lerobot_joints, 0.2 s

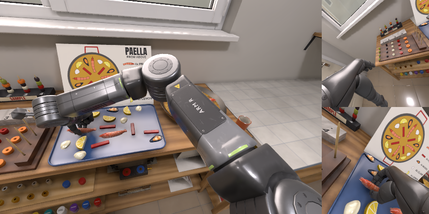R joints 108 12 -112 83 66 -82 110, 602 -60 21, 0 0 -100, 83 -56 0, 15, tips 15 31 124, 24 61 126, 6 62 125, -10 40 65, -21 39 59. L joints 76 77 -28 112 80 -97 29, 444 400 240, 0 0 -100, -100 0 0, 96, tips 15 12 123, 21 -106 124, 4 -106 125, -13 -107 122, -28 -104 102. Torso joints 191. Base. Head -39 34. Camera 139 -53 483, 56 -52 -64, -62 -78 10
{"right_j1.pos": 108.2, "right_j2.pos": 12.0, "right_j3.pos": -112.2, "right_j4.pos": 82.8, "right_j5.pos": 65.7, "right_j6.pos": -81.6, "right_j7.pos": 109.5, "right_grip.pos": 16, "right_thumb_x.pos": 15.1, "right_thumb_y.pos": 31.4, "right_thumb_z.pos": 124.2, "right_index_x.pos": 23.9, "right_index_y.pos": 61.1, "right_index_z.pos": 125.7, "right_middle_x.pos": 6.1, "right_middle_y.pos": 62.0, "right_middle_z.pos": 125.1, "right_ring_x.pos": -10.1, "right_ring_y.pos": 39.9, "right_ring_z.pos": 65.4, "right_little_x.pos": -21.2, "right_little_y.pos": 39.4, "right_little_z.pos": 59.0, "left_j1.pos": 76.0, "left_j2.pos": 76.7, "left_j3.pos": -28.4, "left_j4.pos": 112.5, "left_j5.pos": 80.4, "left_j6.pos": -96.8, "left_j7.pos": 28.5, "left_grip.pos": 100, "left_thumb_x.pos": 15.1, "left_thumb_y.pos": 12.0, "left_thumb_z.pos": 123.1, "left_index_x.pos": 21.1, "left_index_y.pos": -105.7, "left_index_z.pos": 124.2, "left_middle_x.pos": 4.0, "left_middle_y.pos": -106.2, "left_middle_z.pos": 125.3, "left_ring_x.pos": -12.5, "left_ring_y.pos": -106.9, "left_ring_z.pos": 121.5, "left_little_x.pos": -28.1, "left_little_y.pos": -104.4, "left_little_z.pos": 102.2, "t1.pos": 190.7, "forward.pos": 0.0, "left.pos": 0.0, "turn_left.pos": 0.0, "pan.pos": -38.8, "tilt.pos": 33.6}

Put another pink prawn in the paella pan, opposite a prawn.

{"right_j1.pos": 108.2, "right_j2.pos": 12.0, "right_j3.pos": -112.2, "right_j4.pos": 82.7, "right_j5.pos": 65.7, "right_j6.pos": -81.5, "right_j7.pos": 109.5, "right_grip.pos": 0, "right_thumb_x.pos": 15.9, "right_thumb_y.pos": 45.0, "right_thumb_z.pos": 120.5, "right_index_x.pos": 22.8, "right_index_y.pos": 54.2, "right_index_z.pos": 123.3, "right_middle_x.pos": 6.0, "right_middle_y.pos": 57.7, "right_middle_z.pos": 123.2, "right_ring_x.pos": -10.1, "right_ring_y.pos": 39.9, "right_ring_z.pos": 62.8, "right_little_x.pos": -20.2, "right_little_y.pos": 39.4, "right_little_z.pos": 56.0, "left_j1.pos": 76.0, "left_j2.pos": 76.7, "left_j3.pos": -28.4, "left_j4.pos": 112.5, "left_j5.pos": 80.4, "left_j6.pos": -96.8, "left_j7.pos": 28.5, "left_grip.pos": 100, "left_thumb_x.pos": 15.1, "left_thumb_y.pos": 12.0, "left_thumb_z.pos": 123.1, "left_index_x.pos": 21.1, "left_index_y.pos": -105.7, "left_index_z.pos": 124.2, "left_middle_x.pos": 4.0, "left_middle_y.pos": -106.2, "left_middle_z.pos": 125.3, "left_ring_x.pos": -12.5, "left_ring_y.pos": -106.9, "left_ring_z.pos": 121.5, "left_little_x.pos": -28.1, "left_little_y.pos": -104.4, "left_little_z.pos": 102.2, "t1.pos": 190.8, "forward.pos": -0.2, "left.pos": -0.1, "turn_left.pos": 0.0, "pan.pos": -38.7, "tilt.pos": 33.6}
